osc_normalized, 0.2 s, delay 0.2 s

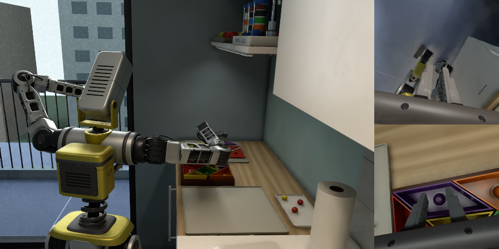R 544 -443 69, 18 -50 -85, -97 -25 -6, 31. L 321 159 220, 0 0 -100, 42 -91 0, 14. Base. Camera -997 -528 697, 95 17 -27, 19 -98 2

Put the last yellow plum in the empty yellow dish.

[-0.176, -0.213, 0.023, 0.089, 0.028, -0.024, 0.43, 0.000, 0.000, 0.000, 0.000, 0.000, 0.000, 0.75, 0.000, 0.000, 0.000]
